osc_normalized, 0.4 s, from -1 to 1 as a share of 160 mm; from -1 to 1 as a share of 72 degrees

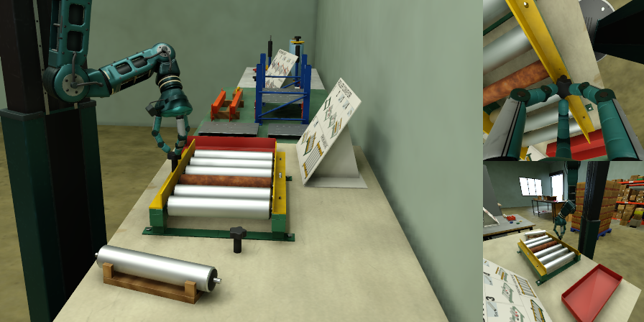R 200 151 153, 0 0 -100, -90 43 0, 23, tips 0 -20 152, 17 10 152, -17 10 152. Base. Camera 1078 -813 551, -53 78 -32, 82 57 1

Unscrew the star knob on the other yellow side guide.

[-0.002, -0.005, -0.019, 0.001, 0.003, 0.535, 0.69, 0.000, 0.000, 0.000, 0.000, 0.000, 0.000, 0.000, 0.000, 0.000, 0.000, 0.000, 0.000]
